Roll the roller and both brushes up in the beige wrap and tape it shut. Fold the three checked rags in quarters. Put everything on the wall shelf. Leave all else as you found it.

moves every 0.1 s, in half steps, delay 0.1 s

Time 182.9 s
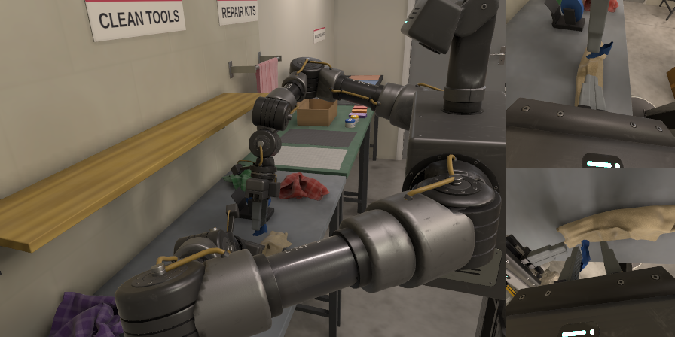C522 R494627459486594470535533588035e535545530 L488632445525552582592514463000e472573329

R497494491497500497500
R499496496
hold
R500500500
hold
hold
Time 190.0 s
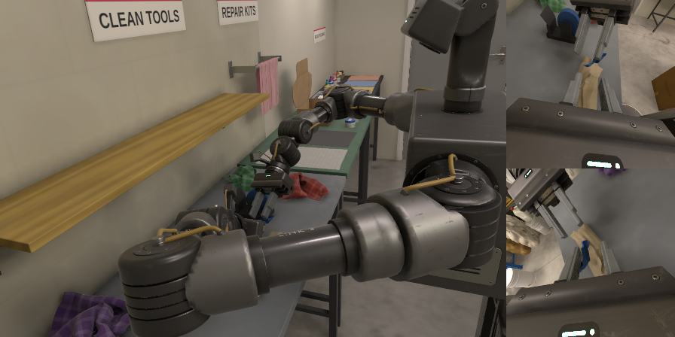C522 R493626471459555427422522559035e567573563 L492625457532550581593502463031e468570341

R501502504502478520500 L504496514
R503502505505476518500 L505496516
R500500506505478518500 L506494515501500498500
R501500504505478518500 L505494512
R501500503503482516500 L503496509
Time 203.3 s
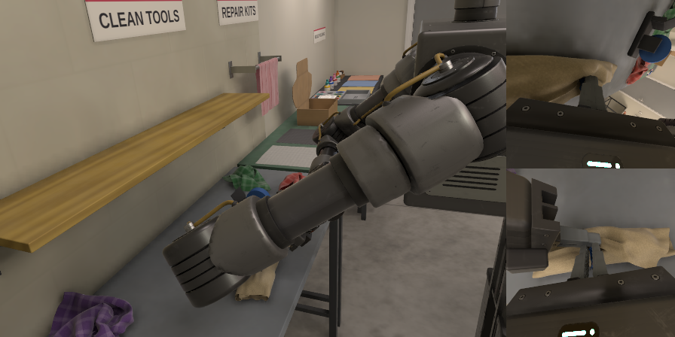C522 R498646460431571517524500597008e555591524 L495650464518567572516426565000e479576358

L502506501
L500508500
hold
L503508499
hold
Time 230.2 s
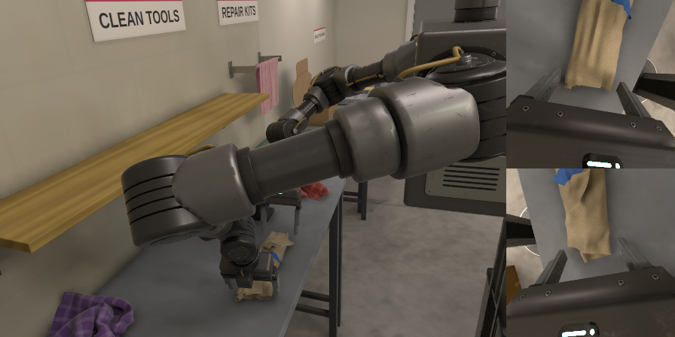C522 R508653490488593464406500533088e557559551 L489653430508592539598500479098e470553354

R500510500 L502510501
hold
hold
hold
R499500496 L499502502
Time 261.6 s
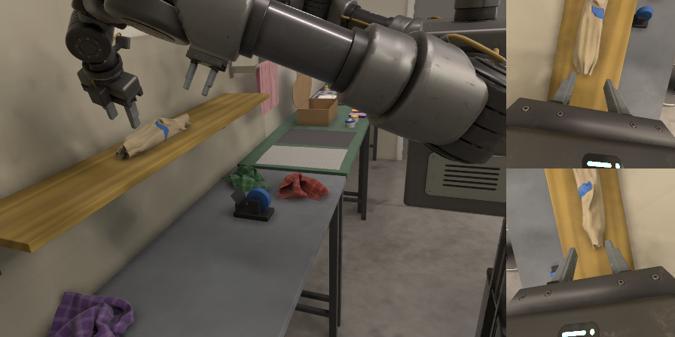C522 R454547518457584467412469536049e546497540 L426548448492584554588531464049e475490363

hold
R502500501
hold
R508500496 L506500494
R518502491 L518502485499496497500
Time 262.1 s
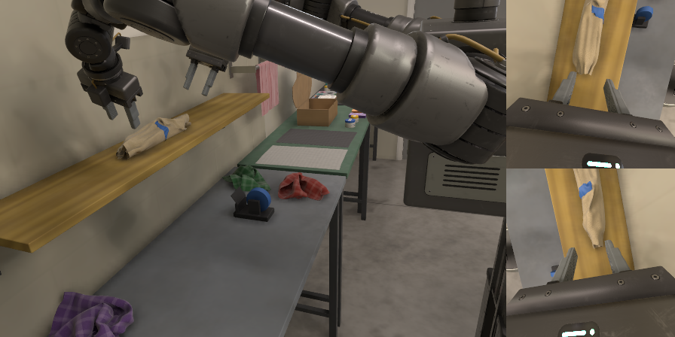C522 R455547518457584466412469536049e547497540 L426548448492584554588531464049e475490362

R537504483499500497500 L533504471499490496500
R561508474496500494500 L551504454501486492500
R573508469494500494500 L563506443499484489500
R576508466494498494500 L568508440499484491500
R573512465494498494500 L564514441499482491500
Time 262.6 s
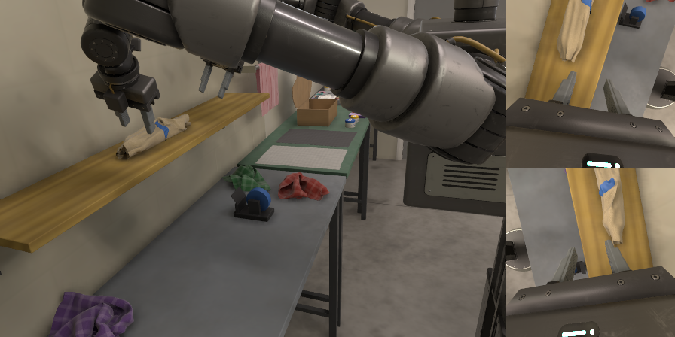C522 R470550511461584464411474536049e557500551 L440550436491585552594525476049e476491344

R567522467494498492500 L555524442499480489500
R561532469494498492500 L544540443501478492500
R552542471494498492500 L531556443502478494500
R540550473494500492500 L519564447502478494500
R531554476494500494500 L509570453501476496500e504534457
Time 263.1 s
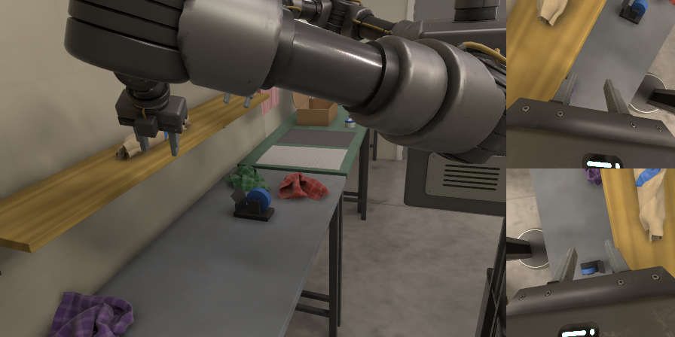C522 R485559503466585460409482537049e564508558 L451561421485585551598519496049e478498326

R526554479494498494500 L504574457503476497500
R525556481496498494500 L503576459503478497500
R523556480496500494500 L499576458503478499500
R521552480496500494500 L497574459504478501500
R519550481496500494500 L492574460504478499500
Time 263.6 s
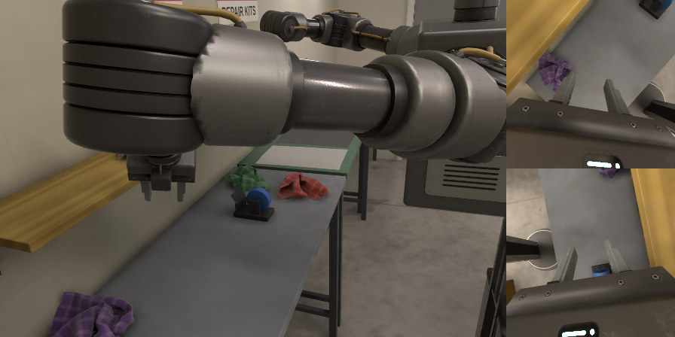C522 R492574497471585456408488537049e565517560 L451582409475584549597518518049e479511316

R516548482496500494500 L485574462504478499500
R515548486496500494500 L478576463504478501500e506544477
R513544487495500496500 L475574467504480501500e507540479
R509542486495500496500 L470574469506480502500
R506540487495500496500 L463572471505480504500
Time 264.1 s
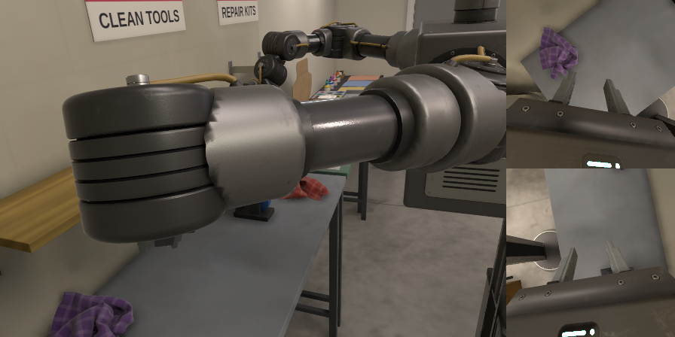C522 R496586493475584452408494538049e564526561 L445602400466581547591517538049e480524310

R506536487494500498500 L461572471505480504500
R506538487494500498500 L461572471505480504500
R506538489497500497500e494520498 L461572472505480504500
R506536489497500497500e492518498 L462570475505482504500
R506532489497498497500e495516496 L468562477505484504500
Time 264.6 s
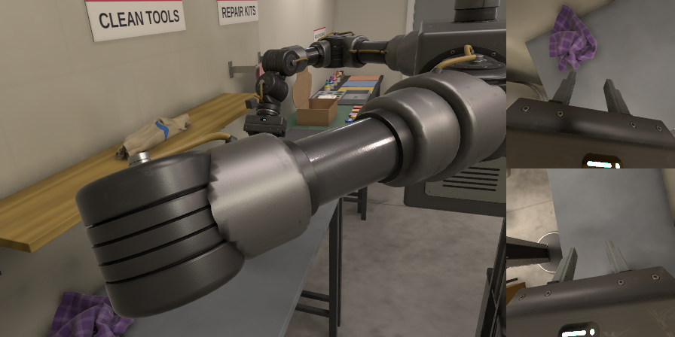C522 R497597490477583449407498538049e563532561 L434622392455578543582517554049e481536309

R505524491 L476546482504488501500
R501512496498500499500 L487524489502492501500
L495508496
R502500501
hold
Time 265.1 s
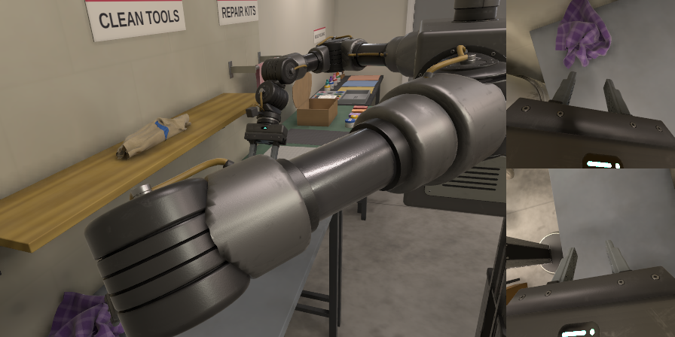C522 R497600489478582447407500537049e563534560 L431628389452577541578517560049e481540310

hold
hold
hold
R498500499
hold
hold
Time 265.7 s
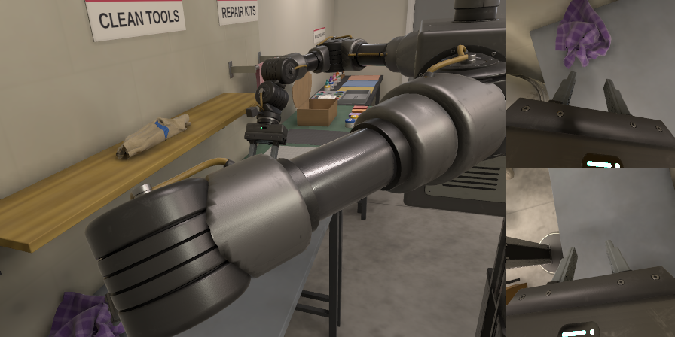C522 R497600489478582447407500537049e563534560 L431628390452577541578517560049e481540310

hold
L494506500500496500500
L485512499501490498500
L475520498501480496500
R499502502 L466526495499474496497
L463530496499472496500
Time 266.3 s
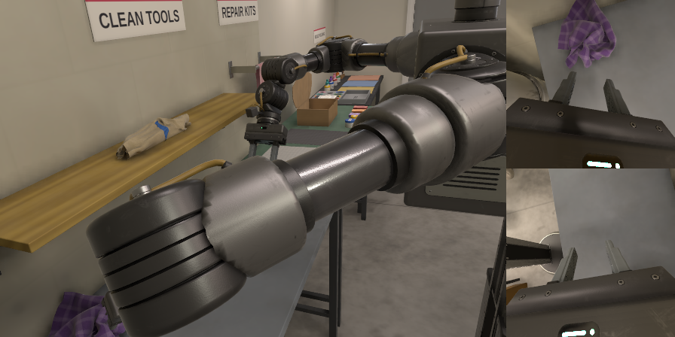C522 R497600489478582447407500537049e563534560 L427632389449578537572515568049e479543314

L463530496499470496500
L464528495499470496500
L464530495499470496500
L464532495499472497500
L463536496499474497497
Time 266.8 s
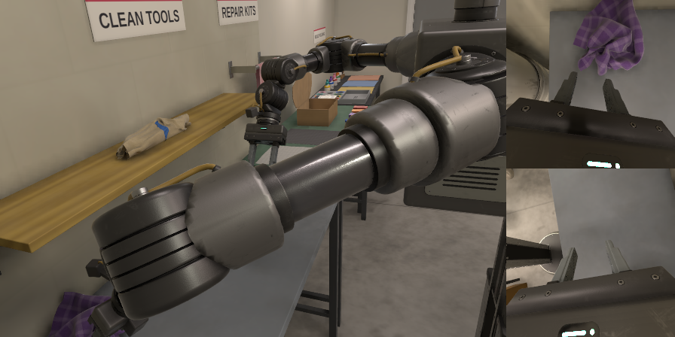C522 R497600489478582447407500537049e563535560 L416640388445581522551512585046e475548325

L466536500499480497497e489522547
L470540503499488497497e491522546
L473542504498494499500
L475540505
L484532503
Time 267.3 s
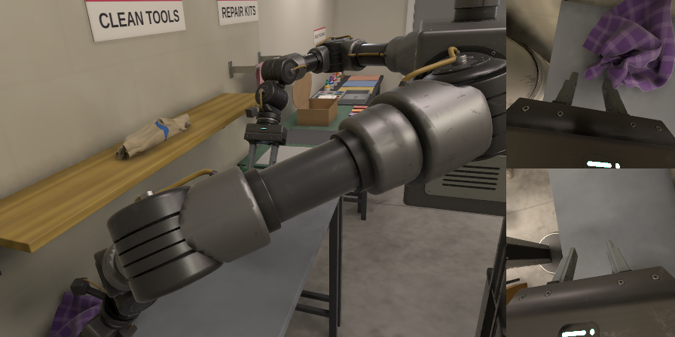C522 R497600489478582447407500537049e563535560 L408651388444582513540512591043e473556337

L489518503
L496510501
hold
hold
hold
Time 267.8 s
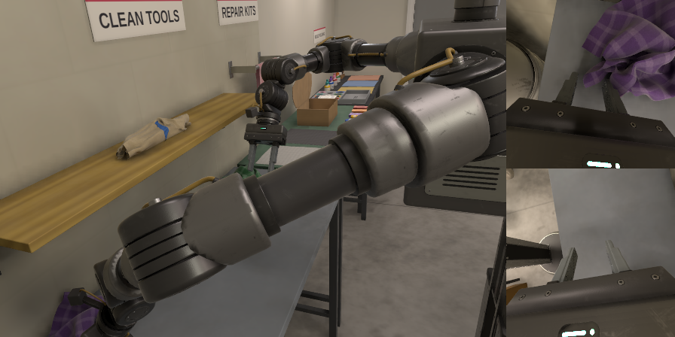C522 R497600489478582447407500537049e563535560 L406655389444582513540513591043e473558339

L500498500502500501493
L498500499
hold
hold
L500500500500500500492
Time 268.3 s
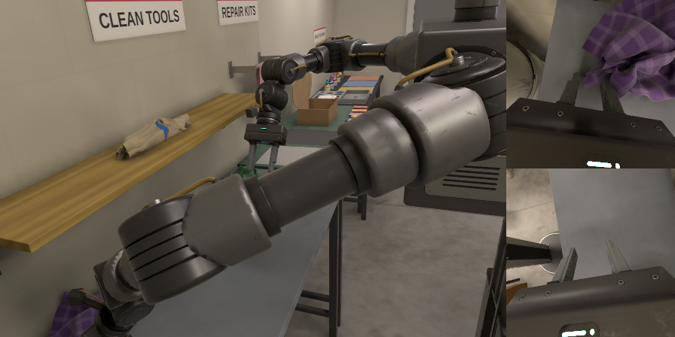C522 R497600489478582447407500537049e563535560 L405655389444582514540512591036e473558339

hold
hold
L500500500500500500492
hold
L500500500500500500492
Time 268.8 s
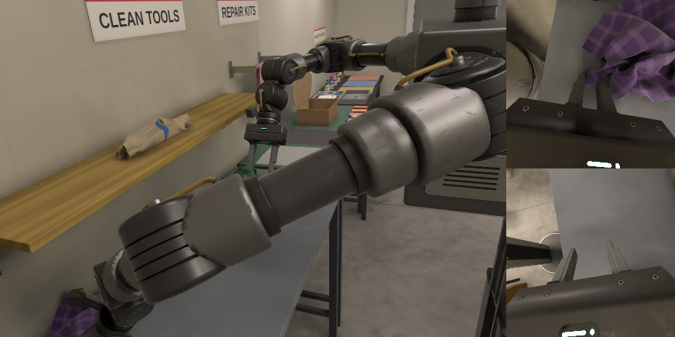C522 R497600489478582447407500537049e563535560 L405655389444582514540512591020e473558339

L500502500
hold
hold
L500500500498500499495
hold
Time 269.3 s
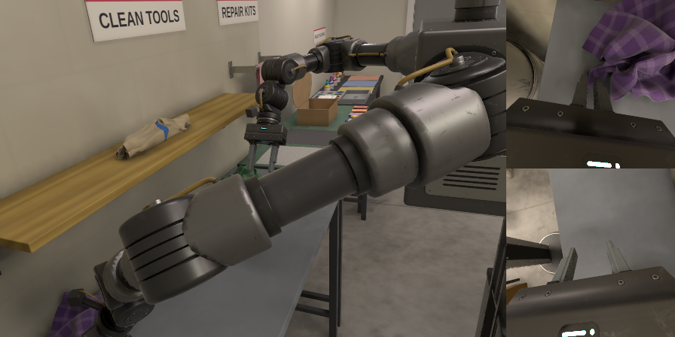C522 R497600489478582447407500537049e563535560 L405655389444582514540512591004e473558339

L497500501500500500500
hold
hold
L502500501500500500495
hold
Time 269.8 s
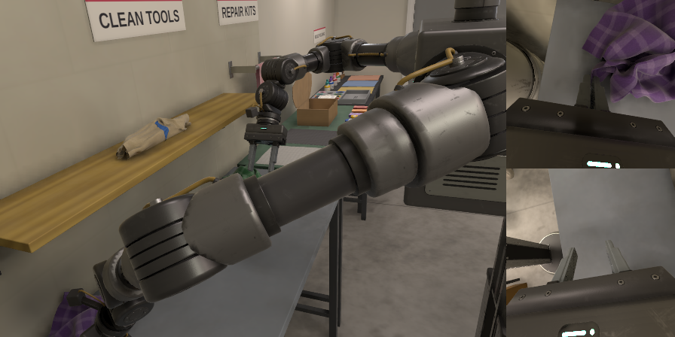C522 R497600489478582447407500537049e563535560 L405655389444582514540512591002e473558340

L500502500
hold
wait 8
R501498498496500501500 L509492499501504498500
R499498496493500502500 L520480498501508498500
R498498493488500505500 L535462497501516498500
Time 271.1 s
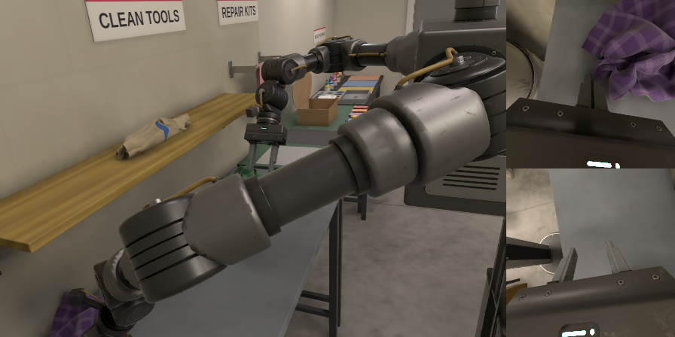C522 R497600489478581446407500537049e564535561 L406655389445582515542512590002e473556337

R499498491483500507500 L547450497501522496500
R499498491483500507500 L553444498502524494500
R499498491483500507500 L556446502499526496500
R497500491483500507500 L556446508497530495500
R497500491485500506503 L554448514497532495500
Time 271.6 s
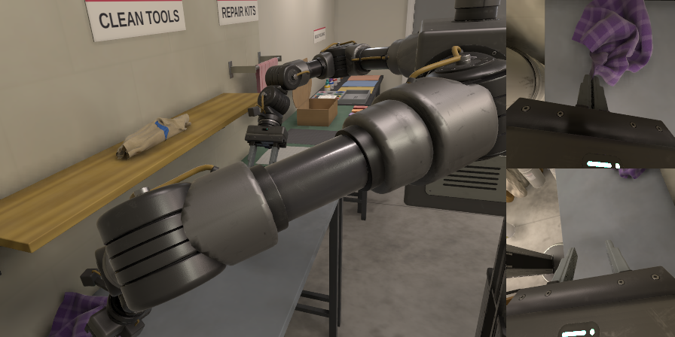C522 R497600486474571435407500537049e569542563 L420641389451584526560511579002e475545323

R499498491487500506500 L556448516497532497500e506454470
R498498493487500506500 L558448517497534497500
R499500491488500505500 L557450519497534497500
R499500491488500505500 L559448519497534497500
R497500491487500506500 L559448519495534496500
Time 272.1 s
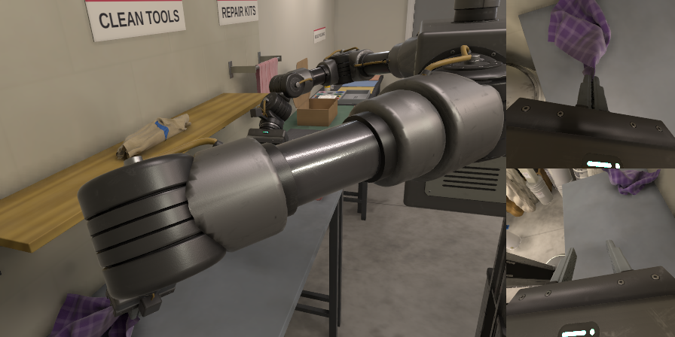C522 R496600484471561427407500537052e572547563 L435627393463586536581511557002e477535316

R496498492487502506500 L556448521495534496500
R498498493488502505503 L553448524497532497500
R499498491488500505500 L553446526499532497500
R497500491488500505500 L550444529501532498500
R497498489488500505504 L546442532502532501500
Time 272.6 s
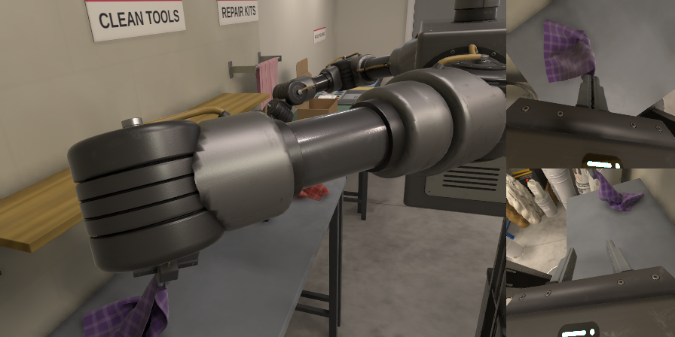C522 R495599481468551420407500538055e574552564 L450613399477587543595510530002e478526314

R497498489488500505500 L543442535502530501500
R497498491490500505500 L541442536503530499500e497466510
R497500491490500505500 L536442537504528499500e498462514
R497500489490500505500 L536442539506528500500e498468512
R497500489489500503500 L536442539506528500500
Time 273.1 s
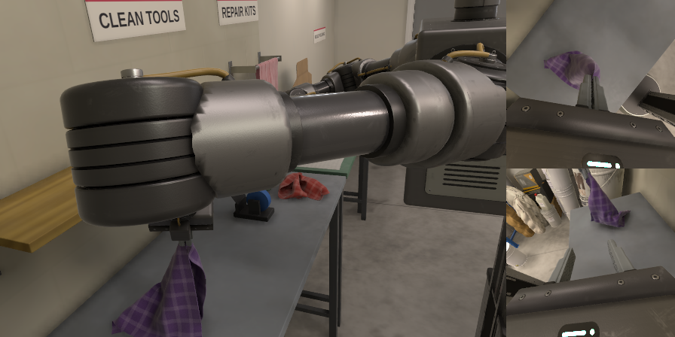C522 R494599479466541416407500537057e576556563 L461597409489586550599510504002e478518316

R495496488488500505503 L534440538506528500500
R497498489490500505500 L534442538506526500500
R495496488490500505500 L534438538506526502500
R496498486488500505500 L530436537506526502500
R496496486485500506500 L526434538508524502500
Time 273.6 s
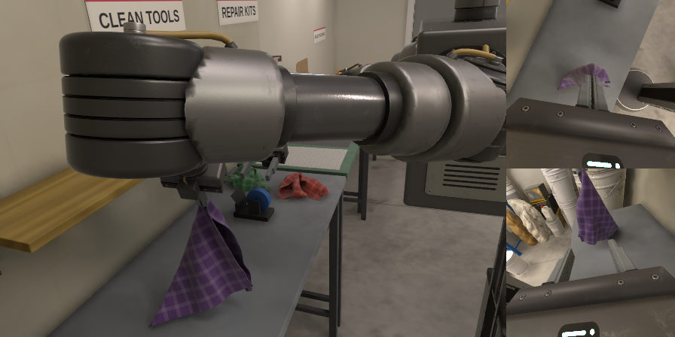C522 R493598475465531412407500537060e576561561 L470581419501583556597512480002e477510320

R495496484485500506500 L520432536511522504500e503470516
R494496479485500506500 L514434534512520502500e504472508
R495496484488500505500 L511448525510516501500
R495496490492500504500 L508466515506510502500
L504484508
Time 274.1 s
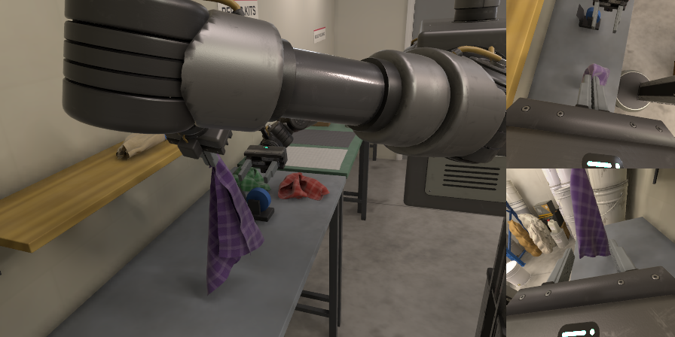C522 R492597471464519409407500537060e576567559 L474565428510578562592517464002e478504323

L501496503502502501500
hold
hold
hold
L500500500
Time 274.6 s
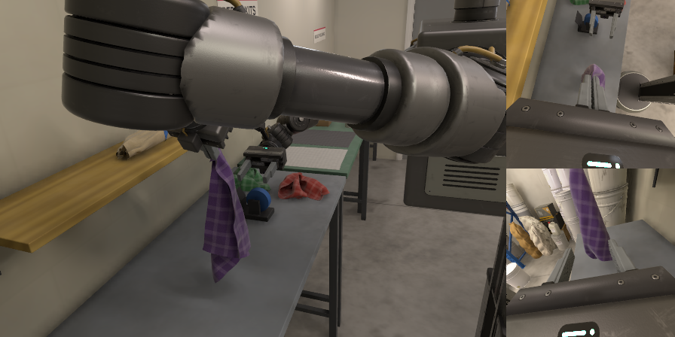C522 R491597471464518409407500537060e576567558 L475564428511577563591518463002e478504323

hold
hold
hold
hold
hold
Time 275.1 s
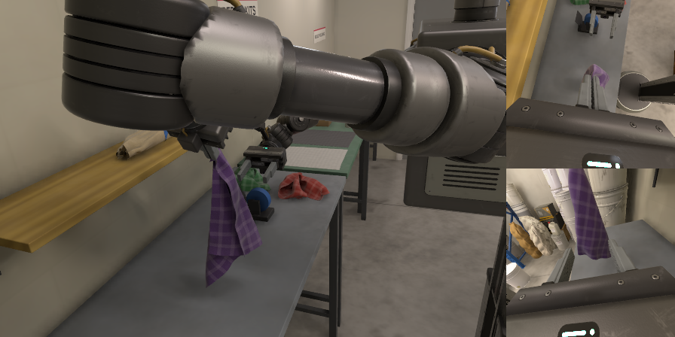C522 R491597471464518409407500537060e576567559 L475564428510577563591517463002e478504323

hold
hold
hold
hold
hold
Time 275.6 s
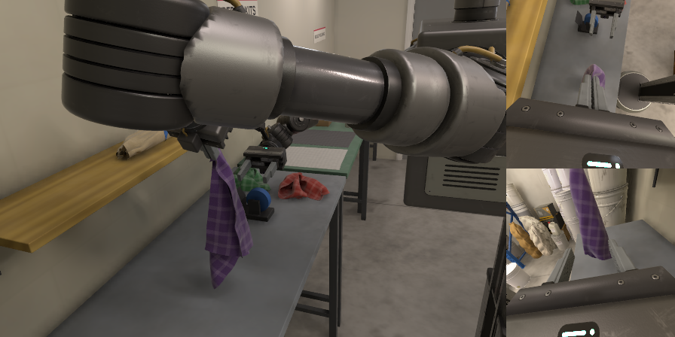C522 R491597471464518409407500537060e576567559 L475564428510577563591517463002e478504323

hold
hold
hold
hold
hold
